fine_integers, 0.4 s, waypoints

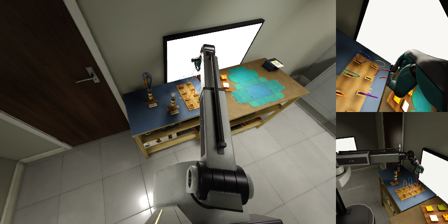R 819 -123 244, -9 -10 -99, 99 10 -11, 0, tips 18 40 104, 19 55 103, 7 33 79, -8 30 71, -18 31 63. Base. Camera 25 165 892, 55 -4 -84, -8 -100 0
81898,-12275,24363,-20954,-23294,2227,0,1777,3956,10358,1944,5456,10298,678,3348,7856,-794,2960,7079,-1750,3139,6345,0,0,0

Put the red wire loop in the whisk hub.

76335,-6835,30283,-21047,-23395,2170,0,1737,4154,10269,1944,5356,10235,669,3319,7813,-808,2958,6965,-1691,3152,6391,2,-11,0
